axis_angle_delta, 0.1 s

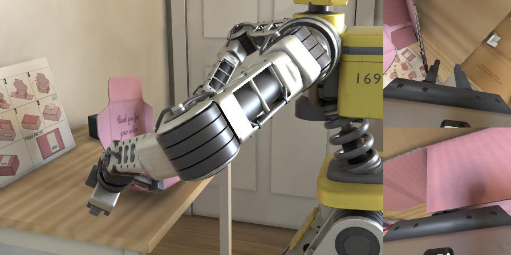R 464 -113 23, 57 15 -81, -1 98 18, 3. L 451 238 67, 58 -43 -69, -1 84 -54, 36. Base. Camera -73 1049 510, 34 -90 -29, -94 -35 -3

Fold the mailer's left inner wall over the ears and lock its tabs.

right position: 0.0 0.2 -0.3; rotation: -1.00 -0.01 0.00 6.9; gripper: 0.0
left position: 0.0 -3.4 2.9; rotation: -0.09 -0.32 -0.94 0.1; gripper: 3.6
base: 0.0 0.0 0.0
